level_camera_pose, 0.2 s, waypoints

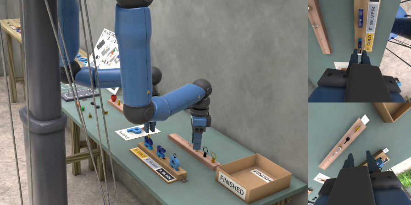R 197 763 1443, 0 100 0, -1 0 -100, 40. L 16 752 1528, 0 100 0, -91 0 -41, 14. Base. Camera 860, 2 38 92, 100 -5 0
R549691611500600500499500400040 L504688632500600500409500459014 B500500500

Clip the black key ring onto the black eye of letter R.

R552691613500600500514500401040
